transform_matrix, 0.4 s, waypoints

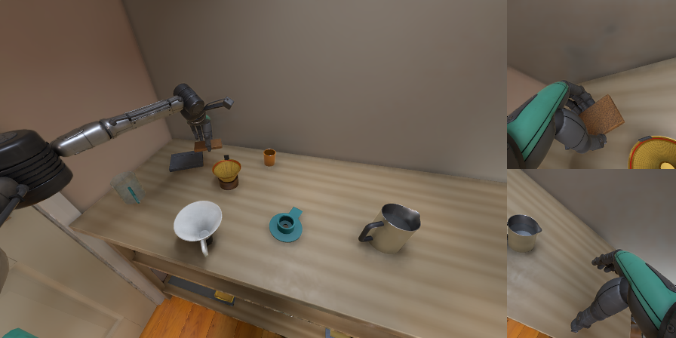R 364 -432 231, 0 0 -100, 100 0 0, 96, tips 15 -12 123, 21 106 124, 4 106 125, -13 107 122, -28 104 102. L 664 351 121, 0 0 -100, -90 -44 0, 53, tips 16 -12 125, 21 -80 125, 4 -80 125, -13 -80 122, -27 -76 109. Base. Head 15 33. Camera 144 24 479, 73 23 -64, 26 -96 -4
right matrix: 0.000 1.000 0.000 0.364 1.000 0.000 0.001 -0.432 0.001 0.000 -1.000 0.231; gripper: 0.096; thumb: 0.015 -0.012 0.123; index: 0.021 0.106 0.124; middle: 0.004 0.106 0.125; ring: -0.013 0.107 0.122; little: -0.028 0.104 0.102
left matrix: 0.440 -0.898 -0.004 0.664 -0.898 -0.440 -0.001 0.351 -0.001 0.004 -1.000 0.121; gripper: 0.053; thumb: 0.016 -0.012 0.125; index: 0.021 -0.080 0.125; middle: 0.004 -0.080 0.125; ring: -0.013 -0.080 0.122; little: -0.027 -0.076 0.109
base: 0.000 0.000 0.000
head: 0.270 0.568

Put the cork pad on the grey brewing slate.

right matrix: 0.000 1.000 0.000 0.364 1.000 0.000 0.000 -0.432 0.000 0.000 -1.000 0.232
left matrix: 0.459 -0.888 0.001 0.675 -0.888 -0.459 0.000 0.443 0.000 -0.001 -1.000 0.076; gripper: 0.038; thumb: 0.015 -0.029 0.123; index: 0.021 -0.070 0.124; middle: 0.004 -0.074 0.124; ring: -0.012 -0.077 0.121; little: -0.027 -0.075 0.109
